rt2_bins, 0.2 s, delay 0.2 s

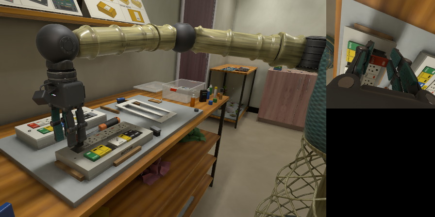R 951 -124 882, -1 0 -100, 71 -70 0, 41. Base. Camera 841 389 1138, -26 -91 -34, -97 25 5

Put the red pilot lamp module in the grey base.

0 128 128 128 128 128 128 183 128 128 128
